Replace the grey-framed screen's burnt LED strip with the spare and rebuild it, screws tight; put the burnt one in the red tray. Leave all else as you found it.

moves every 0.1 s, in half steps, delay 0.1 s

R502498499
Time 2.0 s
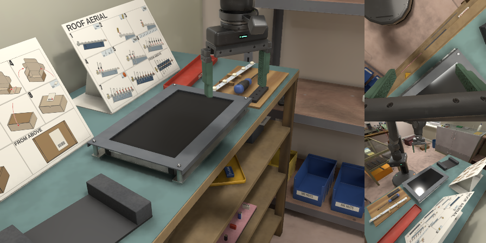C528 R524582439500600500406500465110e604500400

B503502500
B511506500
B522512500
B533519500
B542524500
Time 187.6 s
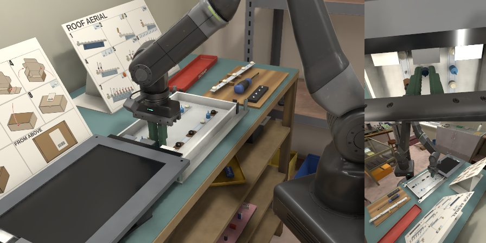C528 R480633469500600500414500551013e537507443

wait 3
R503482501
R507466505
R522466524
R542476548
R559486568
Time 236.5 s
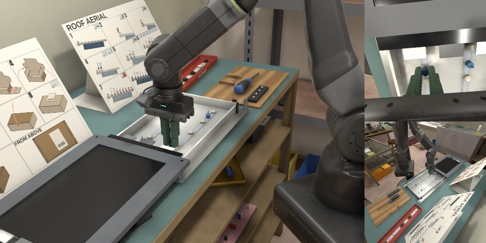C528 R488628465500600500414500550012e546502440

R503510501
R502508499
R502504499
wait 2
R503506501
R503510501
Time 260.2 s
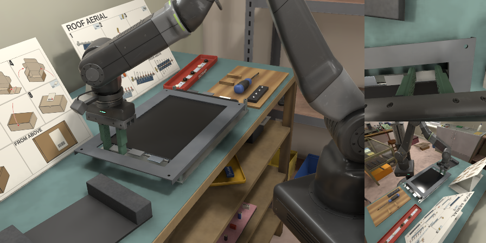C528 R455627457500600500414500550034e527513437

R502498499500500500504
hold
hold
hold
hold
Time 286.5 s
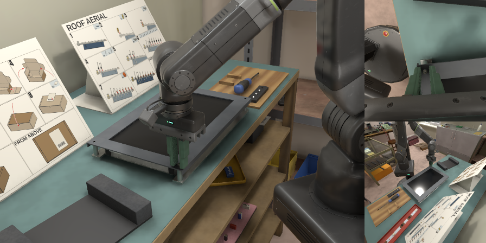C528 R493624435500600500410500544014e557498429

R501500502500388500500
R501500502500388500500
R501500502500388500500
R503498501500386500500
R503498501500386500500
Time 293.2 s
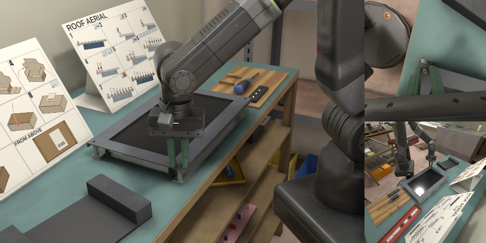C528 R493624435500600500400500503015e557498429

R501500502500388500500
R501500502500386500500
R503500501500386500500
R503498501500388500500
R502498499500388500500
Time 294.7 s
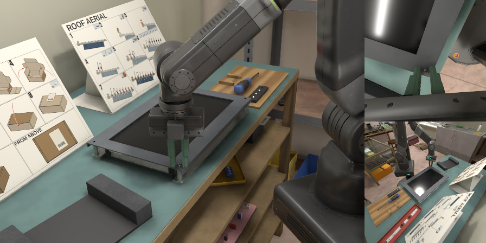C528 R493624435500600500600500491015e557498429

R503498501500390500500
R503498501500412500500
R500498500501436502485
R500500500501464502500
hold
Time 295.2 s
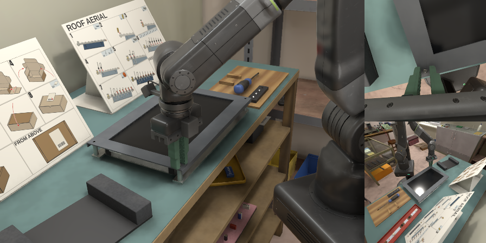C528 R493624435500600500566500575015e557498429

hold
hold
hold
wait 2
R503500501498548501500
R503500501498594501500
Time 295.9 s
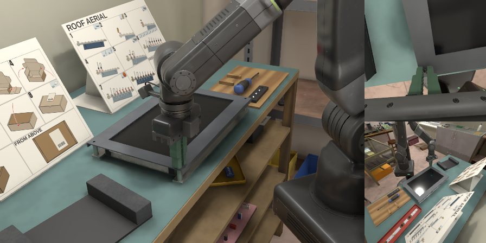C528 R493624435500600501558500581007e557498429

R503500501500612500500
R503500501500612500500
R503500501500612500500
R500500500498612501500
R500500500498614501500
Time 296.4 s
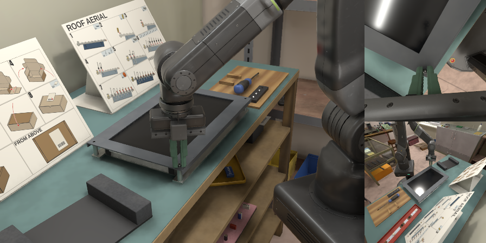C528 R493624435500600501600500497007e557498429

R500500500498614501500
R500500500498614501500
R500500500498612501500
R500500500498612501500
R501498502498614501500
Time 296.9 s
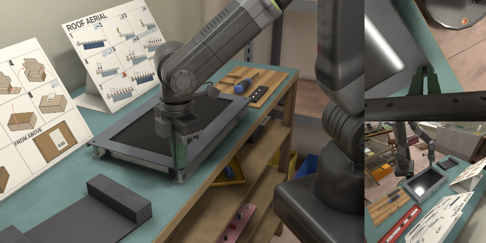C528 R493624435500600500546500411007e557498429

R501500502498614501500
R501500502500612500500
R501500502500612500500
R501498502500614500500
R501498502500614500500
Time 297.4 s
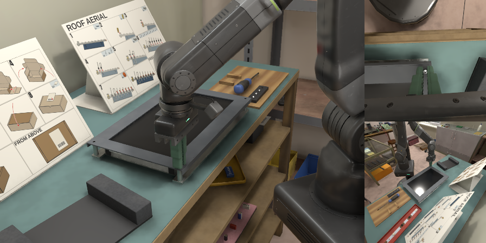C528 R493624435500600500445500416007e557498429

R501498502500612500500
R501498502500612500500
R501498502500612500500
R501498502500614500500
R501498502501614502500
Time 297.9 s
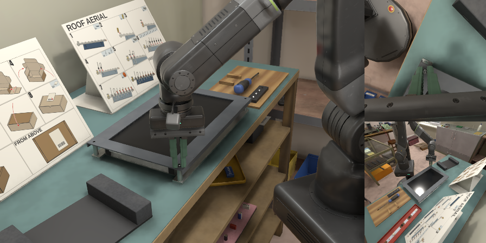C528 R493624435501600500400501507007e557499429

R501498502501614502500
R501498502500608500500
R501498502500588500500
R501498502500564500510
R501498502500536500508
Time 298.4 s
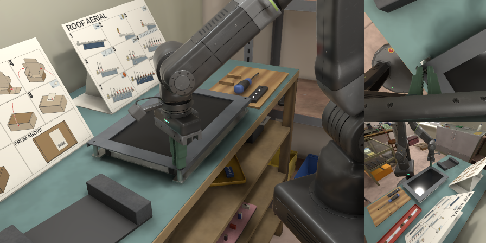C528 R493624435500600500451500587007e557499429

hold
hold
R503500501500492500500
R503500501500452500500
R503500501501410502500
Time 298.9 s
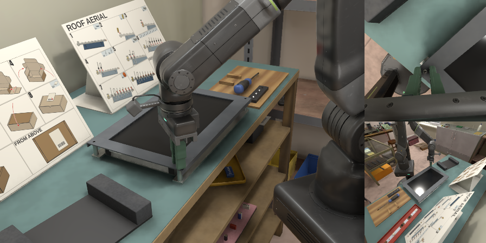C528 R493624435500600500464500593015e557499429

R503500501501390502500
R503498501500388500500
R501498502499388498500
R501500502500386500500
R502500499500386500500
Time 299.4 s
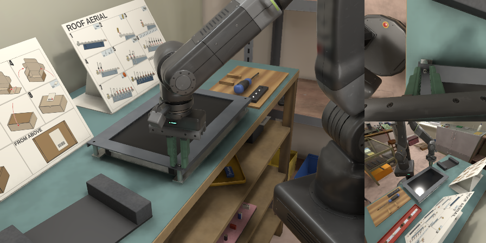C528 R493624435500600500403500524015e557498429

R502498499500388500500
R501498502500388500500
R501498502500386500500
R503500501500386500500
R503500501500388500500
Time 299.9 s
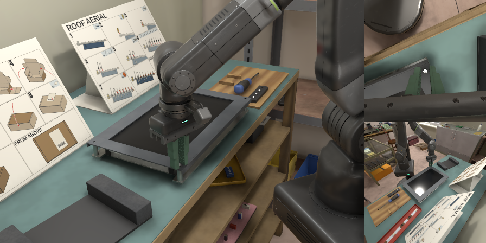C528 R493624435500600500432500427015e557498429

R503498501500388500500
R501498502500388500500
R501500502500386500500
R501500502500386500500
R503498501500388500500
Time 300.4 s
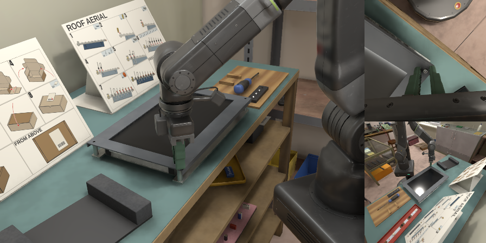C528 R493624435500600500531500405015e557499429

R503498501500388500500
R503500501500386500500
R500500500500386500500
R500498500500388500500
R501498502501388502500
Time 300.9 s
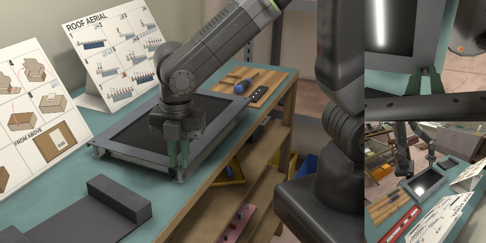C528 R493624435500600500596500470015e557499429

R503500501499386503500
R503500501500390500500
R501498502500412500500
R501498502500436500485
R503500501500464500500
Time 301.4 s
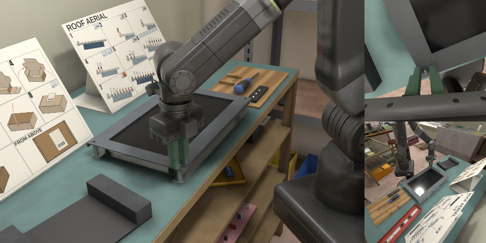C528 R493624435500600500575500567015e557498429

hold
hold
hold
hold
R503500501500548500500
R503500501500596500500
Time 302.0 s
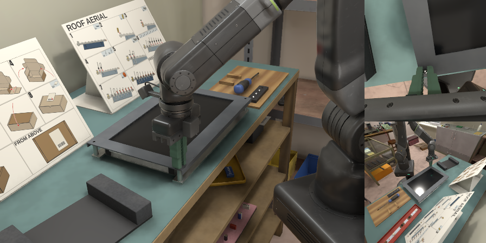C528 R493624435500600500558500581007e557498429

R503500501500612500500
R503498501498612501500
R501498502498612501500
R500498500500612500500
R500498500500614500500
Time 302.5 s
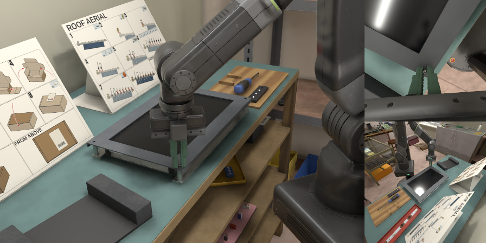C528 R493624435500600500600500497007e557498429

R500498500498614501500
R500498500498612501500
R500498500500612500500
R500498500500614500500
R501498502498614501500
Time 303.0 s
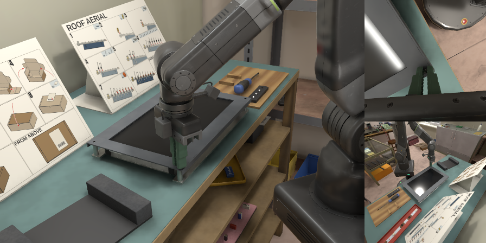C528 R493624435500600500546500411007e557499429

R501498502498612501500
R501498502500612500500
R501498502500612500500
R501498502500614500500
R501498502500614500500
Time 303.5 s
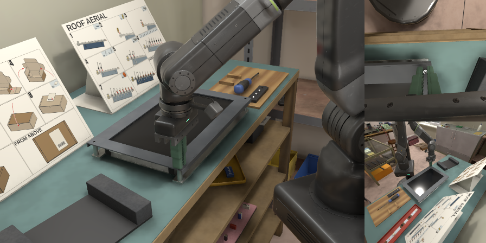C528 R493624435500600500445500416007e557499429

R501498502500612500500
R501498502500612500500
R501498502501614502500
R501498502500614500500
R501498502500612500500
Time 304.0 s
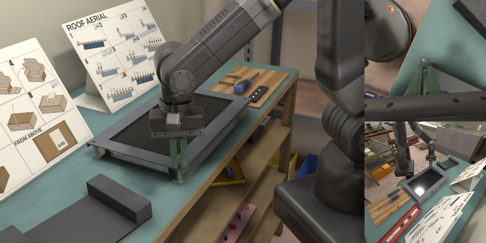C528 R493624435500600500400500508007e557499429

R501498502500612500500
R501498502500610500500
R501498502500590500500
R501498502500564500500
R501498502500534500500
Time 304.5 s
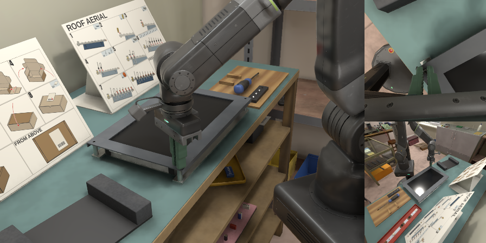C528 R493624435500600500446500584007e557499429

hold
R501498502501502502500
hold
hold
R501498502500500500510
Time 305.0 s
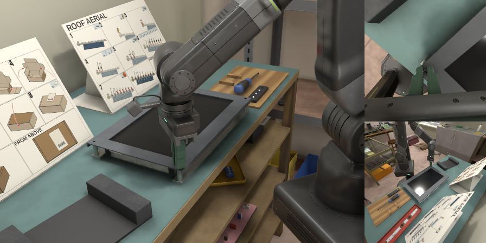C528 R493624435500600500466500594007e557499429

R501498502500500500508
hold
hold
hold
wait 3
R503498501500464500500
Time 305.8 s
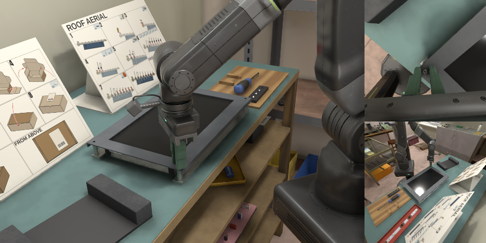C528 R493624435500600500466500594015e557499429

R503498501500428500500
R503500501500414500500
R503500501500414500500
R503500501500414500500
R501498502500416500500
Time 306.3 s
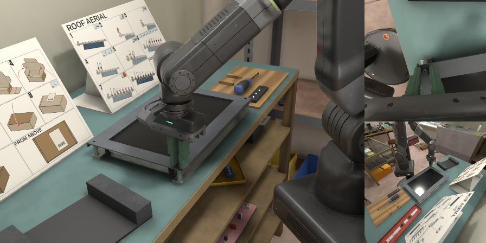C528 R493624435500600500415500553015e557499429

R500498500500432500500
R500498500500452500485
R503500501500474500500
hold
hold
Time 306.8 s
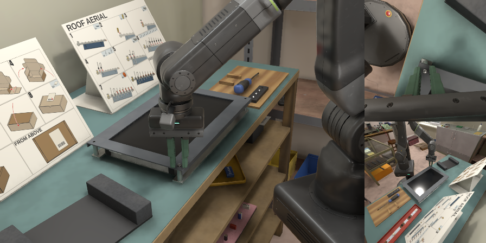C528 R493624435500600500400500509013e557499429

hold
hold
R501498502498506501500
R501498502498536501500
R501498502500568500500
R501498502500582500500
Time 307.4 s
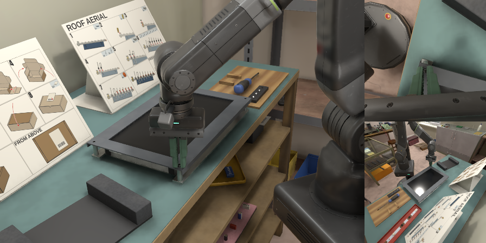C528 R493624435500600500402500520006e557498429

R501498502500586500500
R501498502500586500500
R501498502500582500500
R501498502500568500500
R501498502500550500500
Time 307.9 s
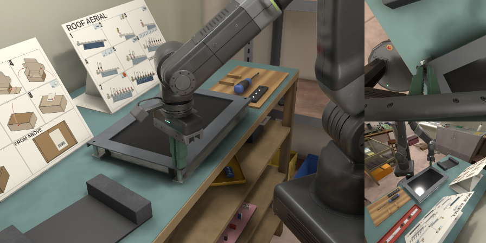C528 R493624435500600500445500583006e557498429

R501498502500526500500
hold
R501498502500502500500
hold
hold
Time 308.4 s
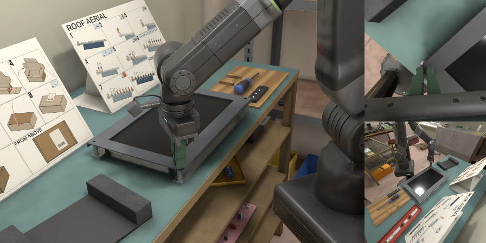C528 R493624435500600500466500594006e557498429

R501498502500500500510
R501498502500500500509
hold
hold
hold
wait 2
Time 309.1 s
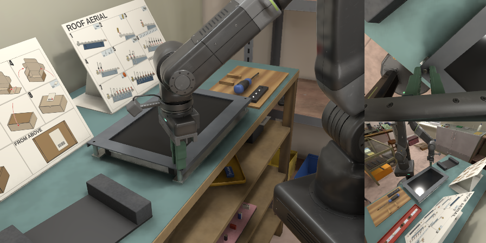C528 R493624435500600500466500594015e557499429

hold
R503500501500452500500
R503500501500404500500
R501500502500388500500
R501498502500386500500
R501498502498386501500
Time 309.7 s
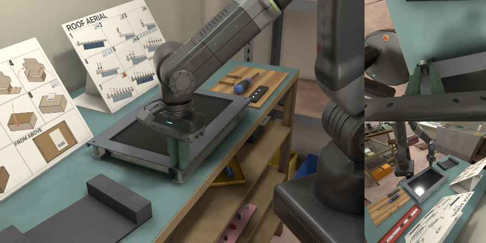C528 R493624435500600500415500553015e557499429

R502498499498386501500
R503500501500386500500
R503500501500386500500
R501500502500386500500
R501498502500390500500
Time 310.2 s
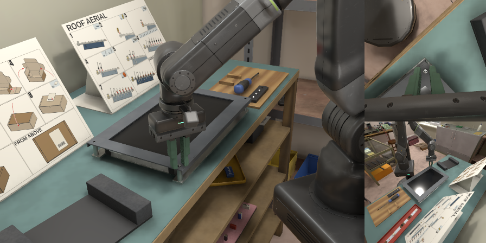C528 R493624435500600500413500450015e557499429

R503498501500410500500
R503498501500436500485
R500500500500466500500
R500500500500488500500
hold
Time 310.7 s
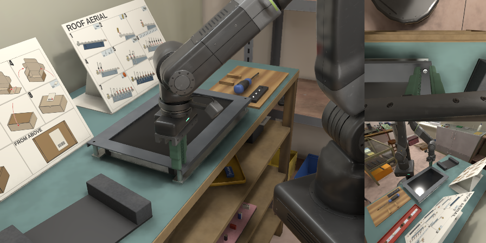C528 R493624435501600500458500409009e557499429

R503498501
hold
R503498501498508501500
R503498501498548501500
R503498501500592500500
R503498501500610500500
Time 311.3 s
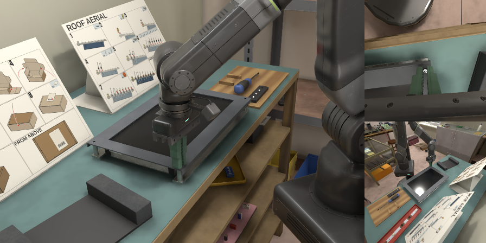C528 R493624435500600500437500422007e557499429

R501498502500614500500
R501498502500616500500
R501498502500616500500
R500498500500616500500
R500498500500616500500
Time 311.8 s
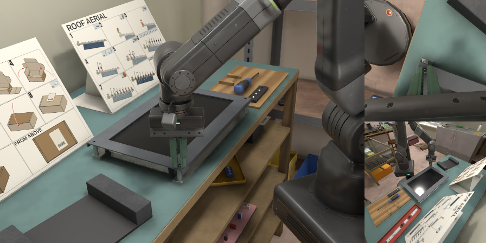C528 R493624435500600500401500517007e557499429

R500498500501614502500
R501498502501612502500
R501498502500592500500
R501498502500566500500
R501498502501536502500
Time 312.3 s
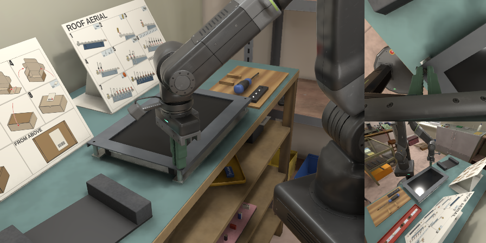C528 R493624435501600500451500587007e557499429

R501498502501514502500
hold
hold
R501498502500500500510
R501498502500500500508
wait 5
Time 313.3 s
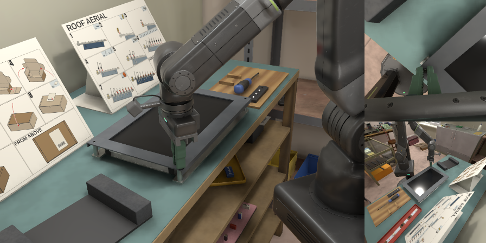C528 R493624435500600500466500594007e557499429

hold
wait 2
R504480503500498500500
R508460511500490500500
R526460540500470500500
R543474572500450500500
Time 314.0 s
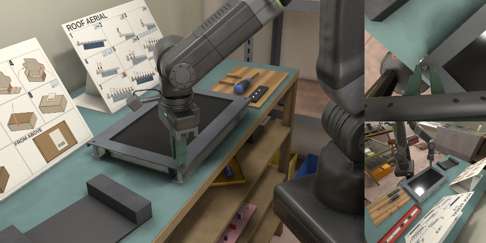C528 R493620436500600500463500593015e561497430

R556488595500438500500
R560496604500432500500
R561500606500432500500
R563500605502432499500
R563500605502432499500
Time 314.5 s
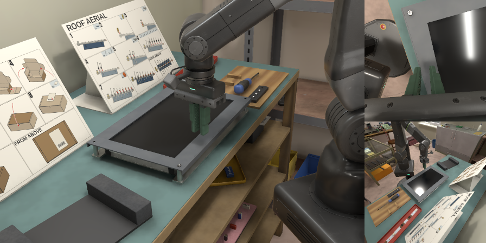C528 R507616460500600499419500559015e571495436

R562500607502430499500
R562500607502430499500
R562500607502432499500
R562500607502432499500
R562500607502430499500
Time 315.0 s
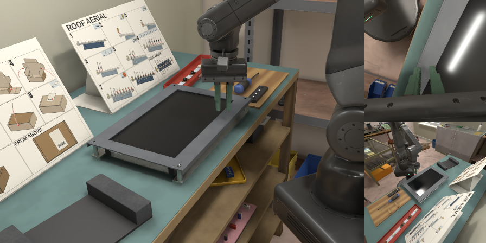C528 R524616489500600499400500498015e573495442

R561500606502430499500
R563502605502432499500
R564502606502432499500
R562502607502430499500
R561504606504430498500
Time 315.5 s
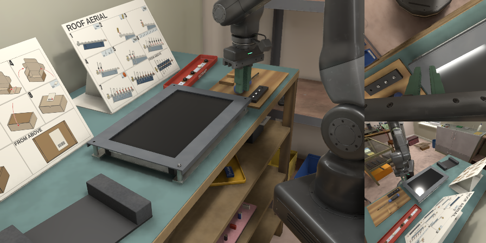C528 R540616517499600499421499438015e571497454

R557512599504434498500
R547530579502442499500
R532544555502454499500
R516540530502474499500
R506526508
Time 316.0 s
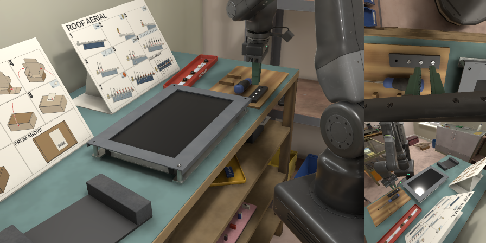C528 R553622540500600500467499406015e569503472

R502512499
hold
hold
hold
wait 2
R500498496
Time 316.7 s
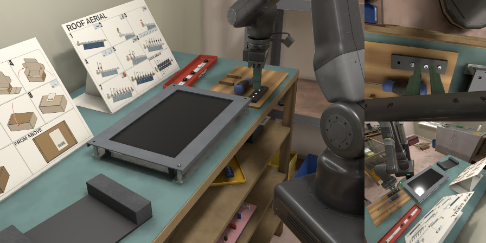C528 R554626542500600500470500405015e568504475

hold
hold
hold
R499514498
R499526498
R502526499
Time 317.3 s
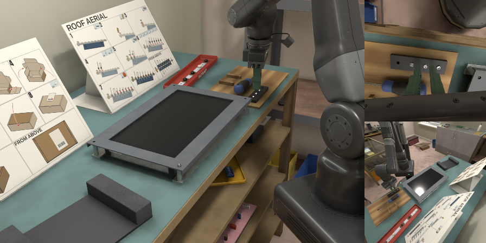C528 R554627541500600500470500405015e568504476

R502516499
hold
R499500498
R499498498500500500497
hold
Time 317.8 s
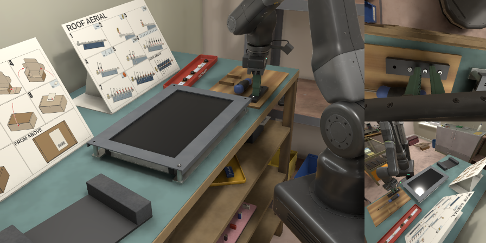C528 R554631541500600500470500405015e566506478

R502500499
hold
R502498499500500500497
R499498498500500500497
hold
R502498499500500500497
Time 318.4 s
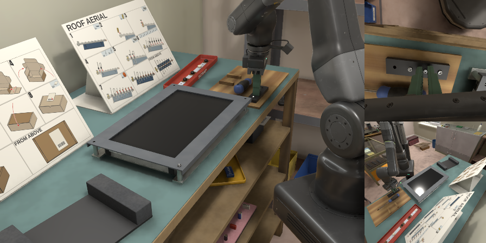C528 R554631541500600500470500405008e566506478

R502498499
hold
hold
hold
R501484497
R499468498500496500500
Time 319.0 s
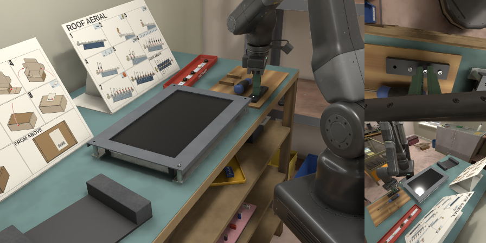C528 R554631541500600500470500405007e566506478

R488456499501482502500
R474454503500464500500
R453448505500434500500
R431448507500408500500
R414462510500398500500
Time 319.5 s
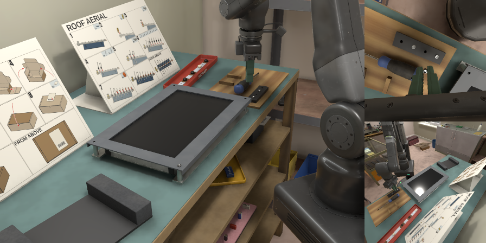C528 R546618542500600500508500400007e567503473

R405482513500396500500
R400494513501394502500
R400498513501394502500
R400500513500394500500
R398500514501394502500
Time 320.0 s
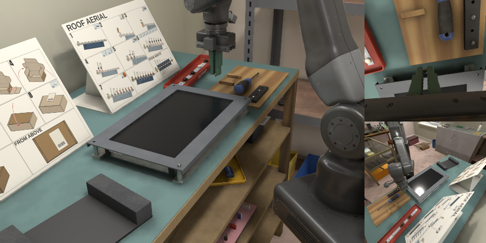C528 R520615546500600500588500452007e556507475

R397498512501396502500
R402498512501398502500
R417506510501408502500
R436512507500424500500
R459512504500450500500
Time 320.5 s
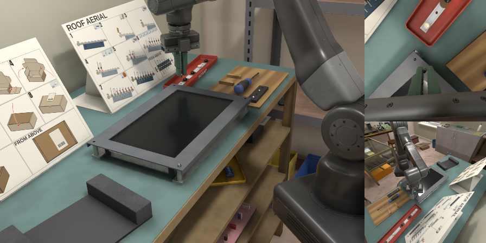C528 R494616549500600500591500541007e542516480

R480510501499472503500
R496504500499488503500
hold
R502498499
hold
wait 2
